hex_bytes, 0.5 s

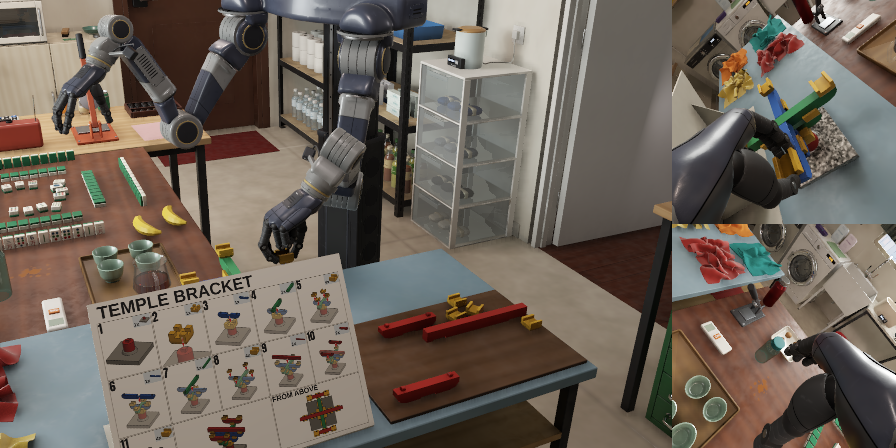R -588 519 1663, 0 100 0, -68 0 -73, 96, tips 15 -12 123, 21 106 124, 4 106 125, -13 107 122, -28 104 102. L -94 655 1264, -2 100 0, 91 2 41, 25, tips 15 -27 124, 24 -66 126, 7 -67 125, -10 -42 56, -22 -41 52. Base. Camera 837, 1 42 91, 100 -1 0

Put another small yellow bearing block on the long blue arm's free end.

8008008008008008000008008008008008008008008008008008008008008008007FD80A8158208027FBE3E800800800800800800800800800800800800800800800800800800
